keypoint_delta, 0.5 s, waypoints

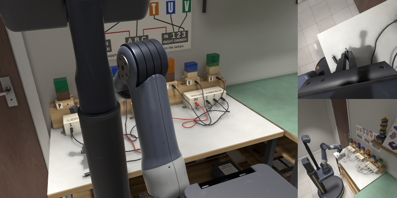R -266 549 746, -41 91 -8, -20 0 98, 11. Base. Camera 621, -2 43 90, 100 5 0

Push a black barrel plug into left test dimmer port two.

R477484535493499575522500551 B500500500
